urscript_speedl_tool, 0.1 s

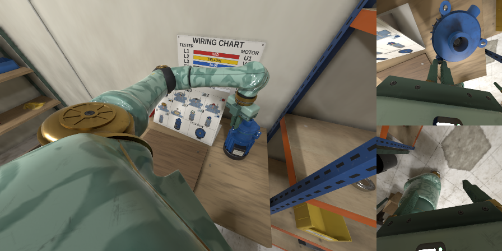R 329 611 -202, 0 100 -1, 47 -1 -88, 110. L 199 384 376, 0 100 0, 54 0 -84, 9. Base. Head 55 46. Camera 599, 0 72 69, 100 0 0

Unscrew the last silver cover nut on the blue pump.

speedl(in_tool([0.000, 0.000, 0.000, 0.00, 0.00, 0.00]), a=5) # right
rq_move(0) # right
speedl(in_tool([-0.002, 0.007, 0.010, 0.01, -0.01, -0.18]), a=5) # left
rq_move(255) # left
set_base([0.000, 0.000, 0.00])
set_head([0.00, 0.00])
